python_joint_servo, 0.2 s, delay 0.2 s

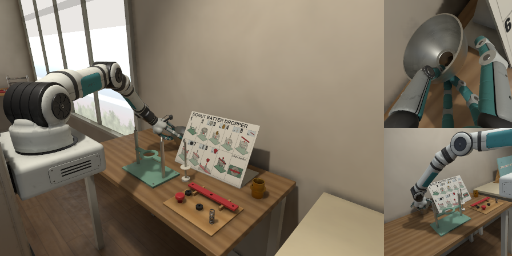R joints -35 77 52 -62 39 -80, 789 348 99, 65 -22 -73, -69 23 -69, 13, tips 0 -22 151, 85 -28 147, 6 8 147, -6 8 147, -86 -28 147. Torso joints 786. Base. Camera -89 -682 609, 68 66 -32, 70 -72 -1
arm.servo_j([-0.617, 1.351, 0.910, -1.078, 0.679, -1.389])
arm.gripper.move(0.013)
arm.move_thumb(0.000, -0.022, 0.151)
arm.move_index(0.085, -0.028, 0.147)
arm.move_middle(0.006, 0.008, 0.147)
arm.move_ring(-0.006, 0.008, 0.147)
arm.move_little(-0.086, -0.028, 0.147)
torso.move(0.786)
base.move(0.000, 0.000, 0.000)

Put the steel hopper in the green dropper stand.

arm.servo_j([-0.619, 1.324, 0.936, -1.088, 0.684, -1.382])
arm.gripper.move(0.000)
arm.move_thumb(0.000, -0.019, 0.150)
arm.move_middle(0.003, 0.005, 0.144)
arm.move_ring(-0.004, 0.003, 0.144)
arm.move_little(-0.085, -0.028, 0.147)
